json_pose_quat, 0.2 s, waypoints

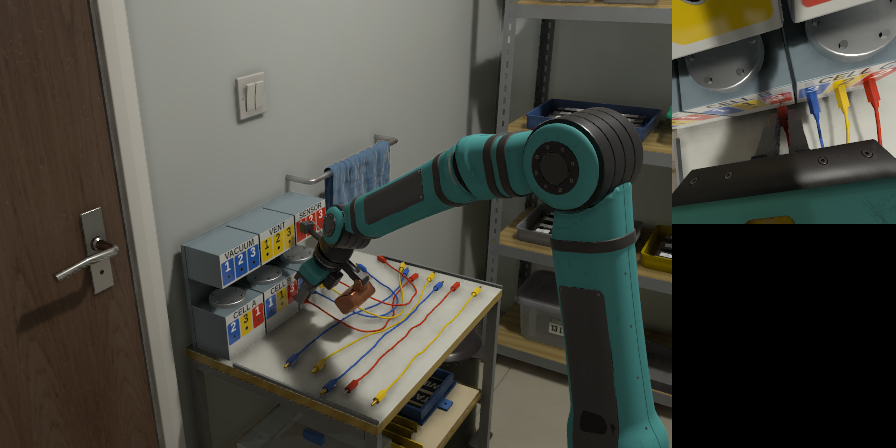R 800 47 58, 51 17 -84, 32 -95 0, 12. Base. Camera -283 763 769, 74 -55 -39, -61 -79 -2
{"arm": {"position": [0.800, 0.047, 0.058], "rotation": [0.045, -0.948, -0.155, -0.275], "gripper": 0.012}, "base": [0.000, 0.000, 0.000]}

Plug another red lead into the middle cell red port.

{"arm": {"position": [0.811, 0.052, 0.058], "rotation": [0.046, -0.947, -0.154, -0.278], "gripper": 0.000}}
